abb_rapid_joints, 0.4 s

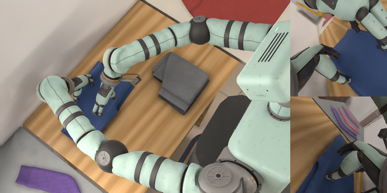R joints 79 12 -58 63 99 -70 -11, 527 134 53, 0 -1 -100, 7 100 -1, 64, tips 13 1 105, 18 77 105, 3 78 105. L joints 74 29 -42 41 124 -96 -50, 627 131 45, 0 0 -100, 7 100 0, 63, tips 12 -1 104, 18 -77 105, 3 -77 105. Torso joints 200. Base. Camera 187 426 1177, 20 -32 -92, -84 -54 1
T_ROB_R: MoveAbsJ [78.5,12.1,-58.3,62.6,99.4,-69.9,-10.9], vmax, fine, tool0;
T_ROB_R: g_MoveTo 64.3;
T_ROB_R: Set_thumb [12.5,0.6,104.7];
T_ROB_R: Set_index [18.0,77.5,105.5];
T_ROB_R: Set_middle [3.3,77.5,105.2];
T_ROB_L: MoveAbsJ [74.3,29.4,-42.4,40.8,123.8,-95.7,-49.7], vmax, fine, tool0;
T_ROB_L: g_MoveTo 63.3;
T_ROB_L: Set_thumb [12.3,-1.5,104.4];
T_ROB_L: Set_index [18.2,-77.3,105.5];
T_ROB_L: Set_middle [3.3,-77.4,105.3];
Set_torso [200.4];
Set_base [0.0,0.0,0.0];

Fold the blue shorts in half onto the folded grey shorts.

T_ROB_R: MoveAbsJ [77.0,9.8,-58.6,58.8,97.6,-67.5,-14.0], vmax, fine, tool0;
T_ROB_R: g_MoveTo 64.5;
T_ROB_R: Set_thumb [12.6,0.5,104.7];
T_ROB_R: Set_index [17.9,76.9,105.4];
T_ROB_R: Set_middle [3.3,77.4,105.2];
T_ROB_L: MoveAbsJ [73.7,27.6,-42.2,37.6,122.4,-94.3,-52.8], vmax, fine, tool0;
T_ROB_L: g_MoveTo 63.2;
T_ROB_L: Set_thumb [12.3,-1.8,104.3];
T_ROB_L: Set_index [18.1,-76.8,105.4];
T_ROB_L: Set_middle [3.3,-76.9,105.4];
Set_base [0.1,-0.2,0.0];
